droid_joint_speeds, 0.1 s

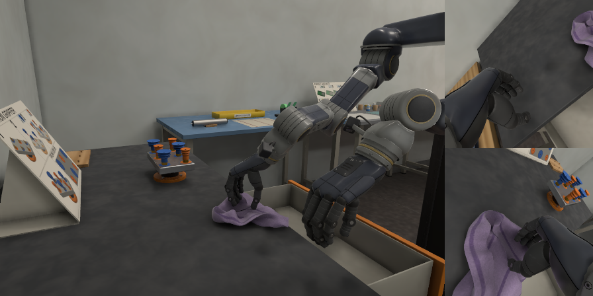R joints -14 62 -33 34 -8 -86 84, 667 -74 884, -1 1 -100, 62 -78 -1, 37, tips 15 21 124, 21 73 126, 4 73 125, -12 73 122, -28 75 109. L joints 38 64 -70 73 47 -64 20, 645 207 942, 0 0 -100, -99 17 0, 41, tips 15 -19 125, 21 -75 126, 3 -75 126, -12 -75 122, -27 -77 109. Torso joints 610. Base. Camera 1007 571 1213, -39 -89 -25, -92 40 0

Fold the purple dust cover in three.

[0.00, 0.00, 0.00, 0.00, 0.00, 0.00, 0.00, 0.62, 0.000, 0.000, 0.000, 0.000, 0.000, 0.000, 0.000, 0.000, 0.000, 0.000, 0.000, 0.000, 0.000, 0.000, 0.000, 0.00, 0.00, 0.00, 0.00, 0.00, 0.00, 0.00, 0.58, 0.000, 0.000, 0.000, 0.000, 0.000, 0.000, 0.000, 0.000, 0.000, 0.000, 0.000, 0.000, 0.000, 0.000, 0.000, 0.000, 0.000, 0.000, 0.00]
